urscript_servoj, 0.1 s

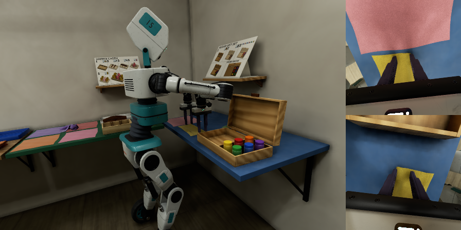R joints 75 44 -93 120 -106 84 -1, 365 -157 823, 0 0 -100, -98 20 0, 38. L joints 105 16 -127 102 -81 56 -22, 411 67 820, 0 0 -100, 98 -20 0, 38. Torso joints 356. Base. Camera -401 -1083 1234, 49 84 -23, 85 -51 -8
servoj([1.3087, 0.7711, -1.6179, 2.0935, -1.8536, 1.4664, -0.0238]) # right
rq_move(179) # right
servoj([1.8253, 0.2736, -2.2079, 1.7866, -1.4191, 0.9760, -0.3876]) # left
rq_move(180) # left
set_torso([0.356])
set_base([0.000, 0.000, 0.0000])

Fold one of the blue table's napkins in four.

servoj([1.3057, 0.7720, -1.6195, 2.0876, -1.8536, 1.4635, -0.0288]) # right
servoj([1.8232, 0.2720, -2.2085, 1.7847, -1.4203, 0.9751, -0.3869]) # left
